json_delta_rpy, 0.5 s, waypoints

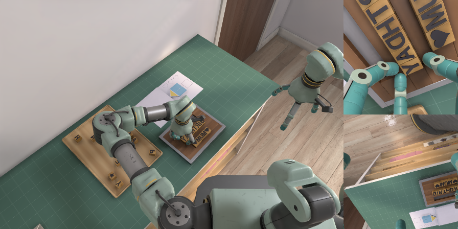R 423 -180 306, 0 0 -100, 0 100 0, 142, tips 0 -82 147, 71 41 147, -71 41 147. L 457 193 31, 2 0 -100, -66 -75 -1, 27, tips 0 43 147, 10 -6 147, -9 -6 147. Base. Camera -81 235 1046, 54 0 -84, 1 -100 1

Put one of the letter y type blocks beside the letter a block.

{"right": {"position": {"x": -0.1, "y": -0.2, "z": 0.1}, "rotation": {"roll": 0.0, "pitch": -0.1, "yaw": 0.0}}, "left": {"position": {"x": -0.4, "y": -0.3, "z": -0.1}, "grip": 0.16, "thumb": {"thumb_x": 0.0, "thumb_y": -1.0, "thumb_z": 0.0}, "index": {"index_x": -1.0, "index_y": 1.0, "index_z": 0.0}, "middle": {"middle_x": 2.1, "middle_y": 1.4, "middle_z": 0.5}}}
